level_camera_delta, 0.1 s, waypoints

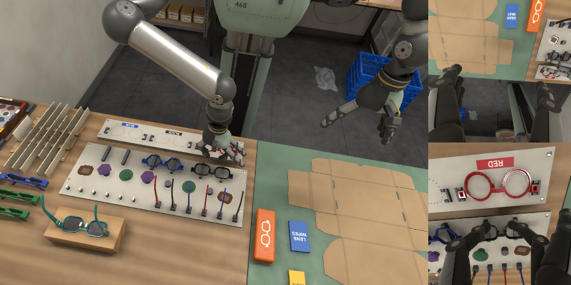R 59 760 534, 1 100 1, 99 -1 -16, 29, tips 0 -25 145, 23 100 132, 0 22 146, -23 99 133. L 400 488 448, 0 100 0, -99 0 16, 126, tips 0 76 145, 23 -74 147, 0 -74 147, -23 -74 147. Base. Camera 815, 6 79 61, 100 -8 0

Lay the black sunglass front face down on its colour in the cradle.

R494510460500500501499t500500500i500502499m500500500r500504496 L500500500 B500500500
